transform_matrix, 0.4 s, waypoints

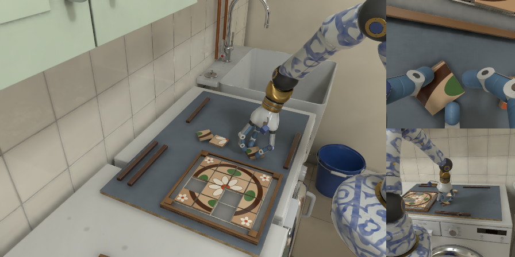R 495 -53 38, 23 20 -95, 93 -34 15, 39, tips 0 -29 147, 20 11 145, -26 18 147. Base. Camera 307 768 651, 36 -75 -55, -90 -44 2
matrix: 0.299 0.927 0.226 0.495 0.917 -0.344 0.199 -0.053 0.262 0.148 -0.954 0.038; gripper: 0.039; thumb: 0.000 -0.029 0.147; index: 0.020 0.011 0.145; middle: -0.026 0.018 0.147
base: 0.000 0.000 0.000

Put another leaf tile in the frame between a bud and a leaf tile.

matrix: 0.308 0.922 0.235 0.495 0.914 -0.356 0.196 -0.047 0.264 0.155 -0.952 0.054; gripper: 0.024; thumb: 0.000 -0.023 0.145; index: 0.019 0.011 0.145; middle: -0.019 0.011 0.144
